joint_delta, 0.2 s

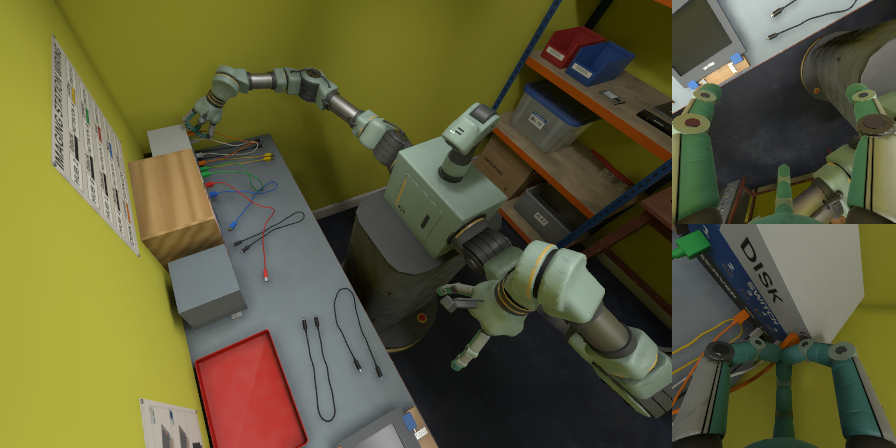R joints 118 74 -112 69 -112 70 -139, 571 -662 952, 60 -19 -78, 28 -86 42, 1, tips 0 -11 132, 6 2 130, -8 5 132. L joints 154 63 -103 114 -114 160 -101, 268 334 1126, 0 0 -100, 0 -100 0, 142, tips 0 82 147, 71 -41 147, -71 -41 147. Torso joints 221. Base. Camera 629 329 1714, -34 -45 -82, -87 49 9

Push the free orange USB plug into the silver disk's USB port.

R496497501497502492502499t500506498i497499499m506497496 L497499500499500498501500 B500500500
